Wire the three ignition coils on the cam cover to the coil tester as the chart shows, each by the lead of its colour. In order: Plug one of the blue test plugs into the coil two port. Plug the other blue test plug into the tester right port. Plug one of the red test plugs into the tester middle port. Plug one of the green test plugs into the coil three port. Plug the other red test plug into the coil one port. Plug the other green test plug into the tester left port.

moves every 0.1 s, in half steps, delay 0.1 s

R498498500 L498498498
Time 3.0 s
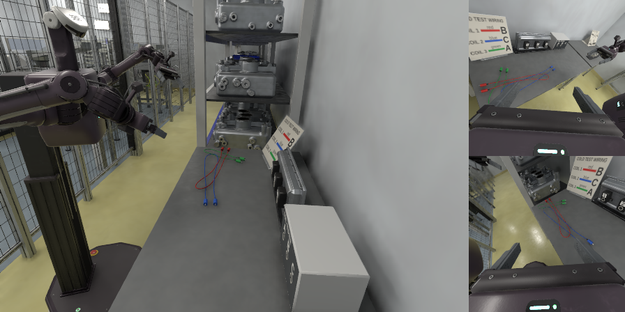C523 R429563450523556580589521460110e337541375 L419544584552550431437468430110e313542628

B501497497
R498500498 B504490491
B508480482
B512471473
B515462465
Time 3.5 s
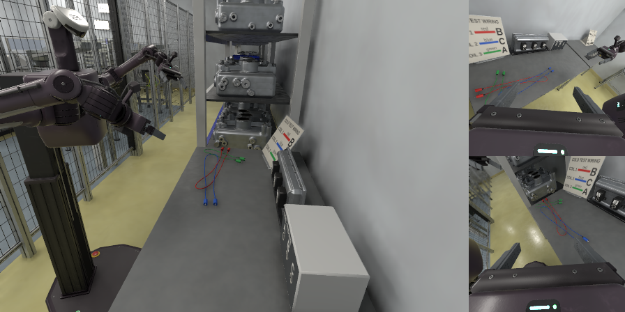C523 R430563443526556578587521456110e336540371 L426544577549550429434468432110e320542625

B518454459
L498498496 B520447453
B521443449
B521440446
B521439445
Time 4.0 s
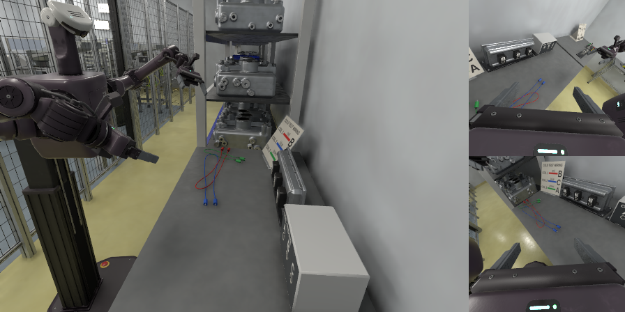C523 R438563400539556573578521441110e332540349 L457544532536550421423468445110e358542601

B522439445
B522441447
B520444449
B518450454
B517457461
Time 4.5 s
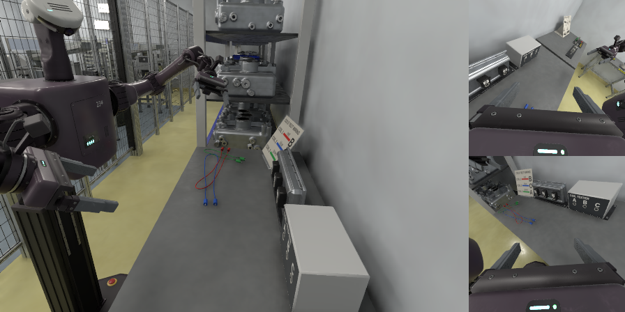C523 R435563350553556563565522427110e321541322 L481544476519551416413468462110e399542563

B514464468
B510473475
B507483483
B504492493
hold
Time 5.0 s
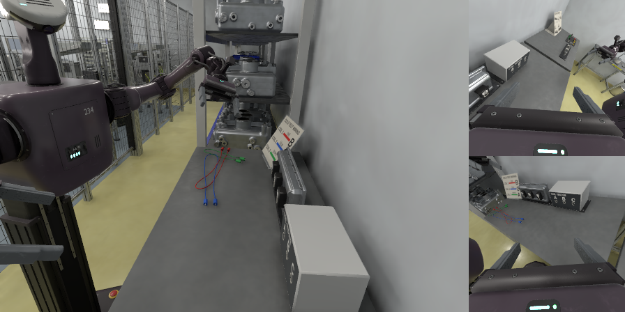C523 R430563326559556558557522421110e313541308 L488544447510551414410468470110e417542539

hold
L498500502
hold
hold
hold
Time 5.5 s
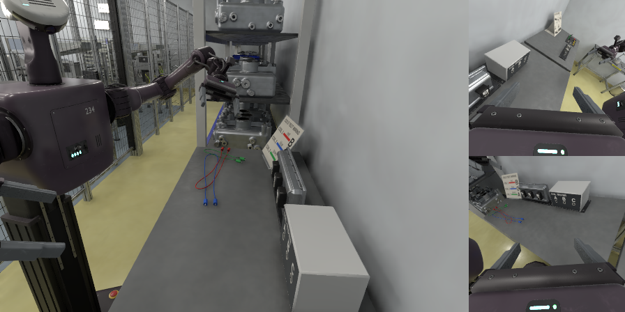C523 R430563327559556558557521421110e313540307 L488544448510550414410468470110e418542539

hold
hold
L496514504502502500460
L496534504506504498460
L496562508510506498460
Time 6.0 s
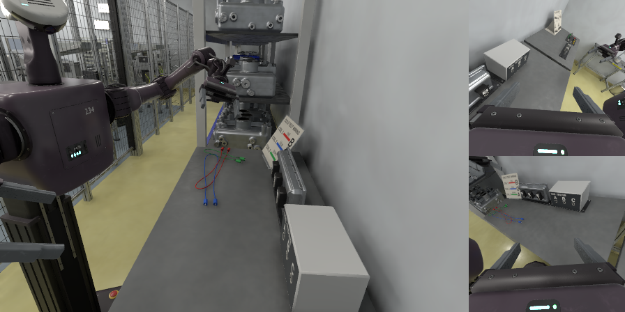C523 R430563327559556558557521421110e313540307 L488546448510551415410469471110e418542539

L493586512514510495500
L493600514516512493500
L493604516518510493500
L493606516518510493500
L493608516518512493460
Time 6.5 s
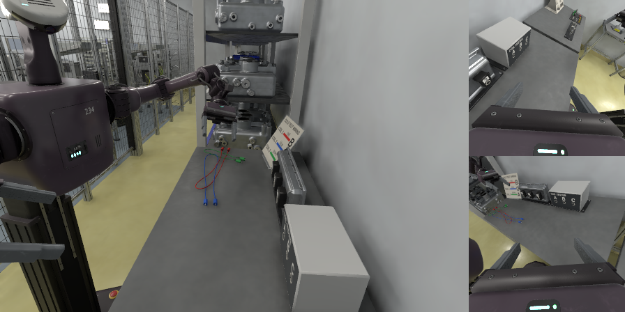C523 R430563327559556558557521421110e313540307 L487572452505562422406477476089e416544539

L493606516518512493460
L493606516518512491464
L495606516516512489500
L495606516516510489500
L495604516516510489500
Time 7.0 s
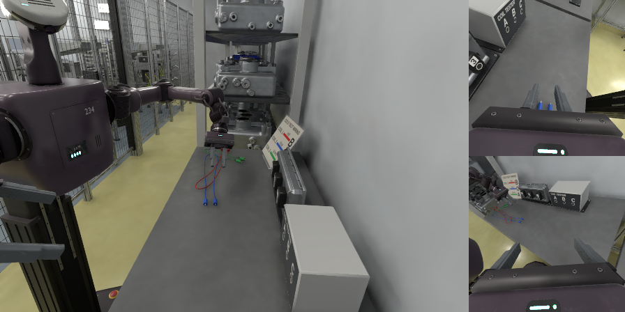C523 R430563327559556558557521421110e313540307 L486602456502574432402488485031e417546539

L493602518516510489500
L493594524514510491500
L491582528512508491500
L491558526508506494500
L493534522504504496500
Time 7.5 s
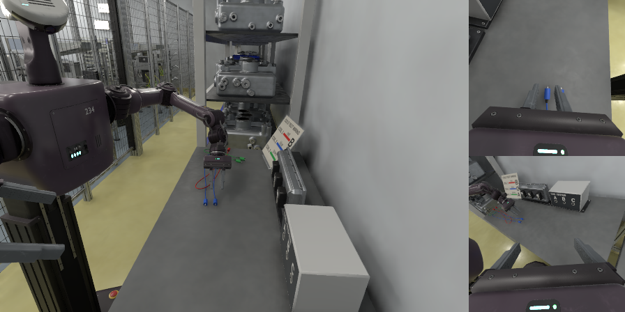C523 R430563327559556558557521421110e313540307 L484628462503581442400498493031e420549538

L495514512
hold
hold
hold
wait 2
L498496500
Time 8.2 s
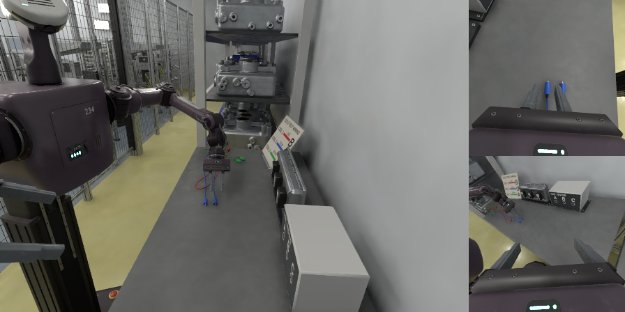C523 R430563327559556558557521421110e313540307 L484631464503582442400500494031e419549538

hold
hold
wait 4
L496508498502498500500
L494520496
L494530494500498498500
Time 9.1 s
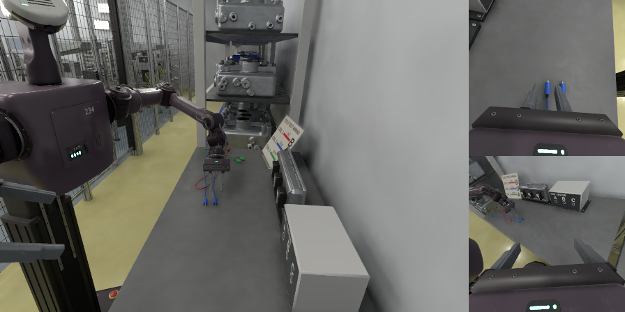C523 R430563327559556558557521421110e313540307 L484632464503582443400500494031e419549538

L496536492
L498534492
L500528494
L498522494e512500495
L498516494
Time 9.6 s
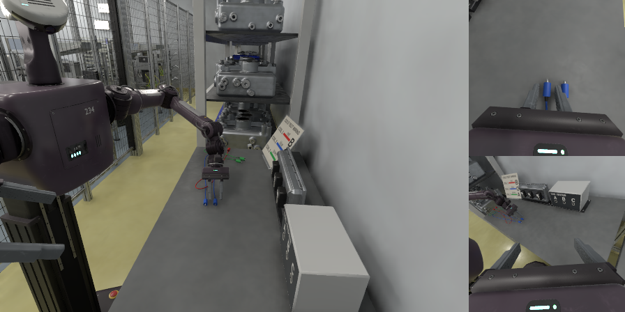C523 R430563327559556558557521421110e313540307 L483641462504582443400500493031e421552537

L500508498
L496504500
hold
L498498500500500500469
hold
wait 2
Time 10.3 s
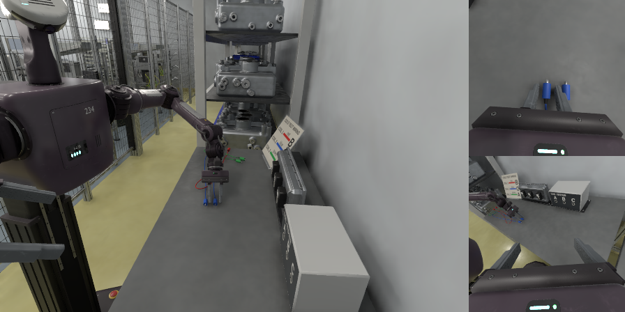C523 R430563327559556558557521421110e313540307 L483643461504582443400500493031e423551537

hold
hold
hold
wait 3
L502484502
L506466504502498500500
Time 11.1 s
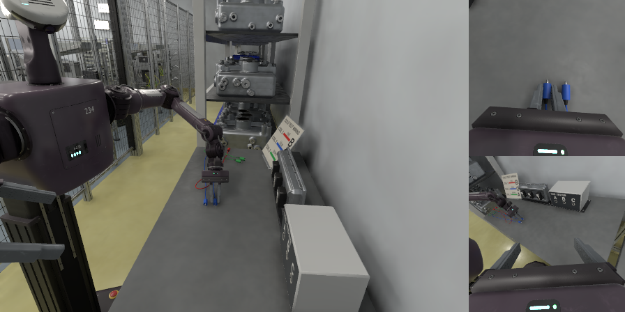C523 R430563327559556558557521421110e313540307 L483643461504582443400500493016e423551536

L512446505504492498500
L518436509508486494500
L523446511512478491500
L525466511514472489500
L525480511514468489500
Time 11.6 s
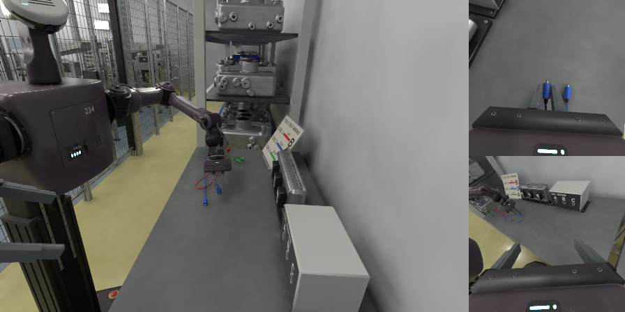C523 R430563327559556558557521421110e313540307 L488630463514585449402505482016e418548538

L525484511514466489500
L523486511512466491500
L523488511510466492500
L523490511506464494500
L523490513504462496500
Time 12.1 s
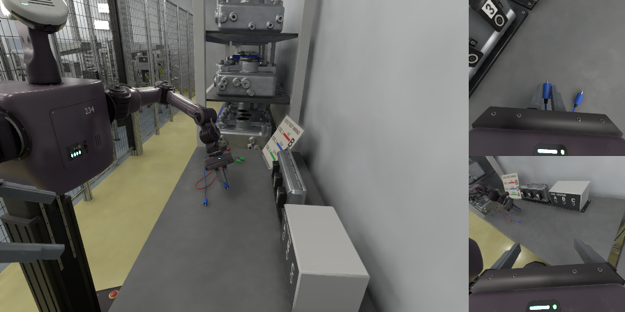C523 R430563327559556558557521421110e313540307 L495626466535588467413517453016e417547539

L525490513500464496500
L527490513498464496500
L527488513494464498500
L527486511490464498500
L531486513488466499500
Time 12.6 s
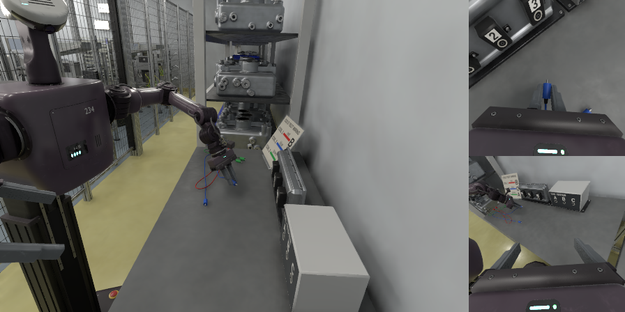C523 R430563327559556558557521421110e313540307 L502623470547586481435518426016e421548538

L533486514488466499500
L537486514486466499500
L543488514486466499500
L549496512488466499500
L553506509488466497500e535508480
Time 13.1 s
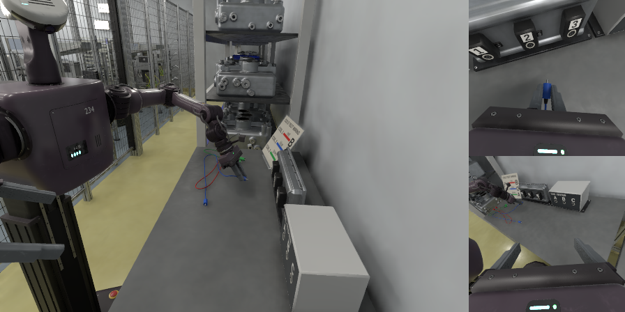C523 R430563327559556558557521421110e313540307 L513620473553584487464508407016e424549536

L556518507490466496500e543508474
L556524505494468498500
L542524502496476498500
L526518501498486498500
L510508502
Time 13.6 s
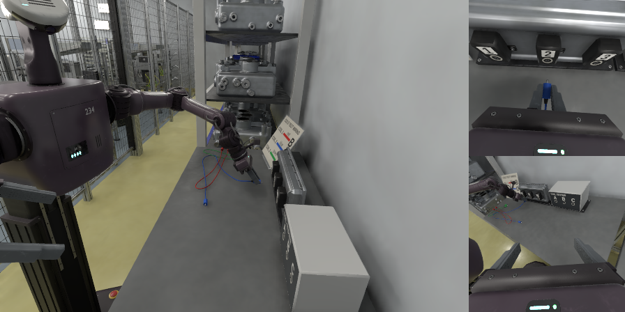C523 R430563327559556558557521421110e313541307 L528625475557582496493500400016e435552529

L500500500500498500500
hold
hold
hold
hold
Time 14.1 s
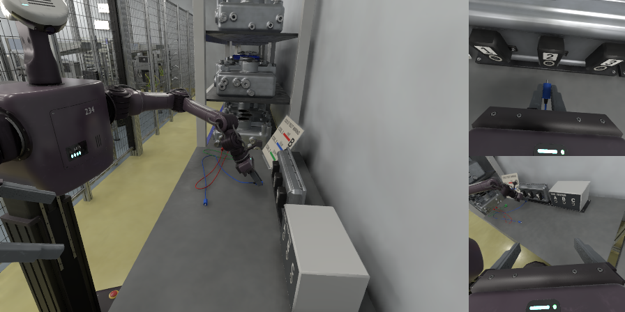C523 R430563327559556558557521421110e313541307 L529626475557582498496500400016e437553528

hold
L512500501
L526500501
L534498498
L536498498
L528498499
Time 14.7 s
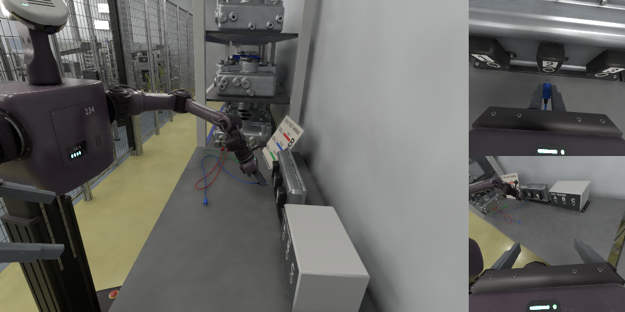C523 R430563327559556558557521421110e313541307 L534627475557582498496500400016e440554526

L516498499
L512496501
L512498501
L516498501500500498500
L518498501
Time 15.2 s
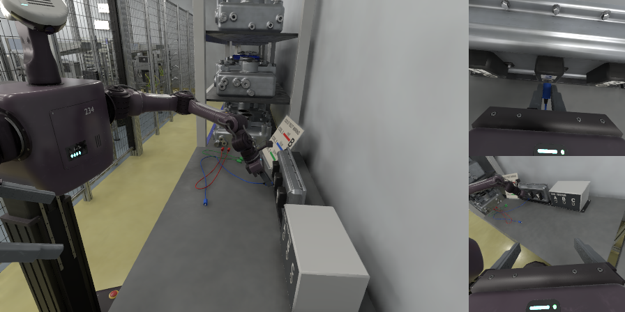C523 R430563327559556558557521421110e313541308 L539627474556583498495500400016e443555523

L520498501
L522498501
L520498501
hold
hold
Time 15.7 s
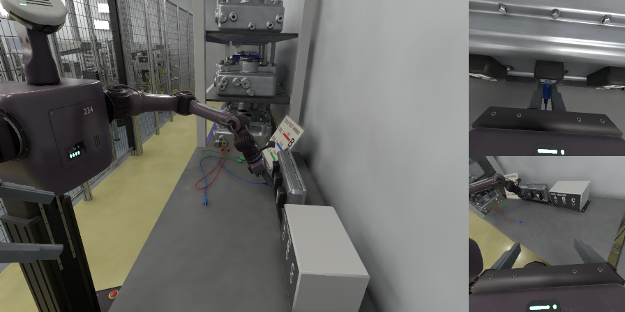C523 R430563327559556558557521421110e313540307 L541627474556583498495500400016e444555521

hold
L506498502
L498498502
L496498500
L494498500
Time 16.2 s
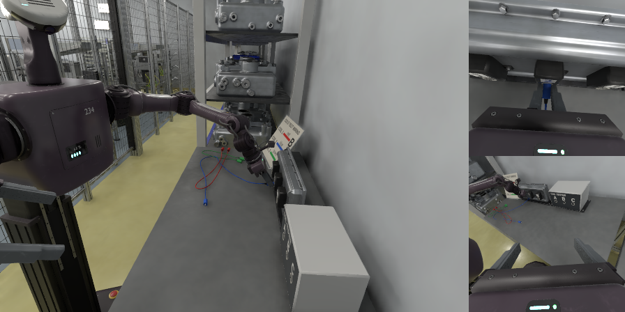C523 R431563327559556558557521421110e313541307 L541627474557582498496500400016e444555522

hold
hold
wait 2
L494498500500500500515
hold
hold
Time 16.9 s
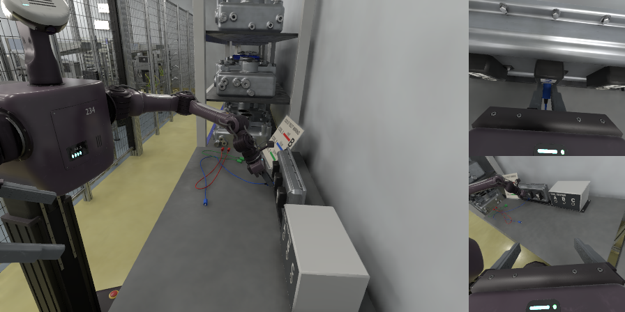C523 R430563327559556558557521421110e313541308 L541627474557582498496500400016e443555523

hold
hold
hold
hold
hold
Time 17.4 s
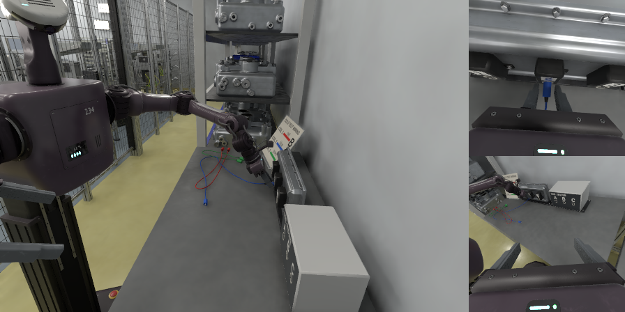C523 R430563327559556558557521421110e313541307 L540626474557582498496500400031e443555523

hold
L490484502
L480468503
L462446502500504500500
L442434499500508500500
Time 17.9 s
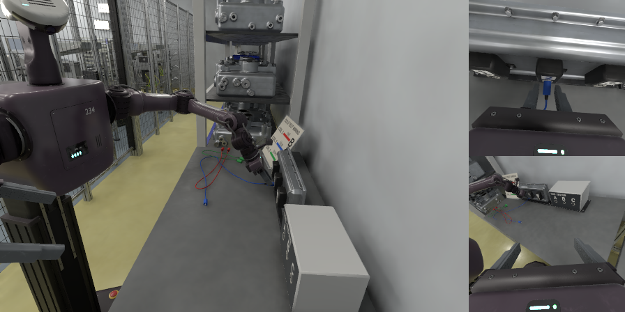C523 R430563327559556558557521421110e313541308 L538623475557582498496500400031e442554524

L424458496506518500500
L414490492512528501500
L416514492516532503500
L424522494520532505500
L434522495524530505500
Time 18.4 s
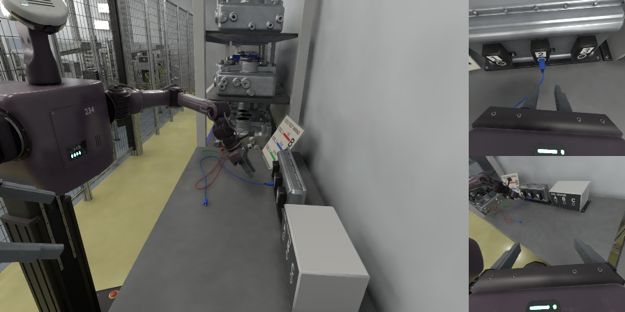C523 R430563327559556558557521421110e313541307 L519616473556582493476508403031e430550533

L444518495524528505500
L448518496526526505500
L450516498526526503500
L454514498524528503500
L456512498522530503500
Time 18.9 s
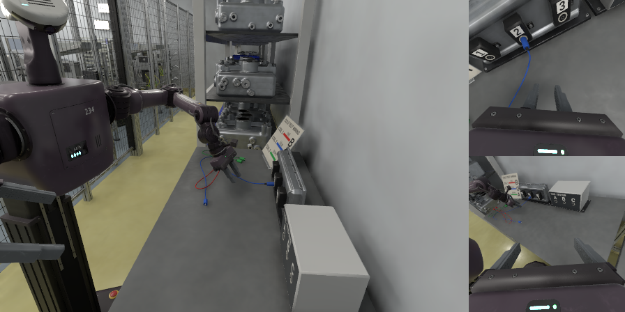C523 R430563327559556558557521421110e313541307 L503621472552585499451529418031e427550535

L458512496518532503500
L458514494514534503500
L460514492506536506500
L460512492498536506500
L464510492490536506500
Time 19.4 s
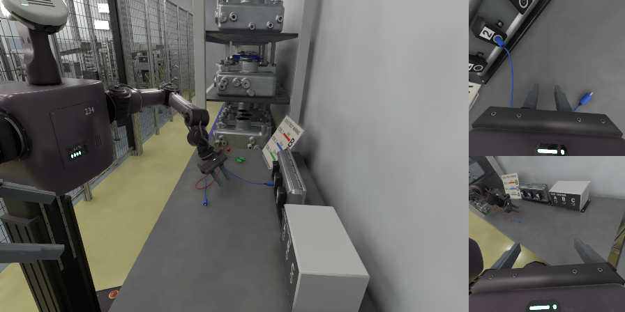C523 R430563327559556558557521421110e313541307 L492625470548587496427538443031e422549537

L466512492484534509500
L467510490482532511500
L469510489481530511500
L472510491477528511500
L474510491477528513500
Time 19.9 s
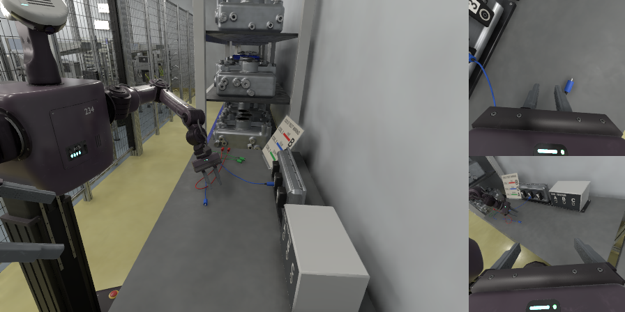C523 R430563327559556558557521421110e313541307 L482628468536589471410525465031e410545541

L474510491477526513500
L474510491475526513500
L474508493475524513500
L476508493477522513500
L482506495482516511500
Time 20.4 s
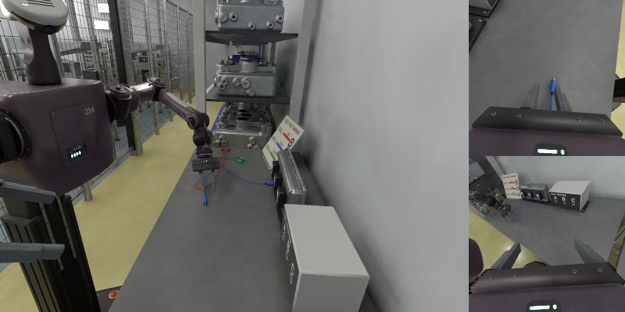C523 R430563327559556558557521421110e313541307 L475631465514582444401507485031e407544542

L490504496488510507500
L494502498
hold
hold
hold
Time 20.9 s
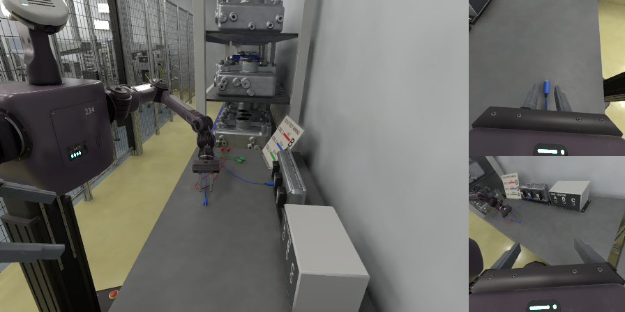C523 R430563327559556558557521421110e313541307 L473632465504576436400500493031e409545541

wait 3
L498506496
L500516490
L499526488500498502500
L499532488
L499530488
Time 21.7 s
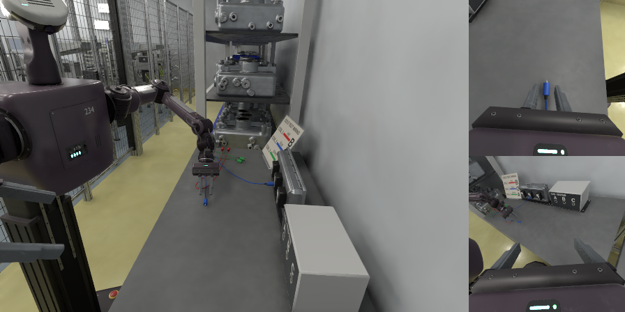C523 R430563327559556558557521421110e313541307 L473636463504577436400499493031e411547541

L498524490
L498518494
L500516496
hold
hold
